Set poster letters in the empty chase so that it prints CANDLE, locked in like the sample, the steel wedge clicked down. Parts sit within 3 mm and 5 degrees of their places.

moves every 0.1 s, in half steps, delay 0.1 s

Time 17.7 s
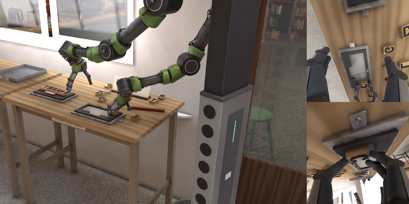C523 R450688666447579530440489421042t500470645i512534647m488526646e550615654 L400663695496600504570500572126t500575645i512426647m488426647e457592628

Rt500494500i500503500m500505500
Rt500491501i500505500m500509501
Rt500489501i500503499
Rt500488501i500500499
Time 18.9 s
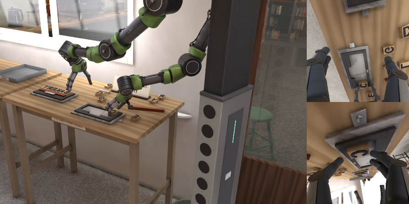C523 R451685666447580529439488421062t500457646i512537647m488536647e552616654 L399663695496600504570500571126t500575646i512426647m488426647e457592628

R585456517473516507500 L529498503509518511500t500489500i500511500m500511500
R614456524463522509500 L546498507513530521500t500489500i500511500m500511500
R640458528456526510500 L568498513519546529500t500489500i500511500m500511500
R653462529453530511500 L591498516523562538500t500489500i500511500m500511500
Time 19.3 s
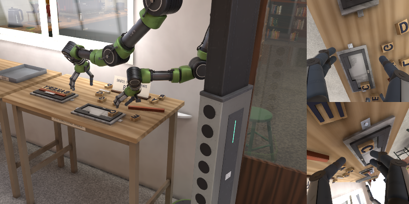C523 R465678668446582520433473430057t500462645i512537647m488536647e566621658 L404663696490599510577502563101t500560646i512442647m488442647e462597626

R660466531454532510500 L608498520523574545500t500489500i500511500m500511500
R662470530459534511500 L620500522521582550500t500489500i500511500m500511500
R664474529466536508500 L627502525516588550500t500500499i500500499m500500499
R664476529473538507500 L632504525511590547500t500488499i500510500m500510500
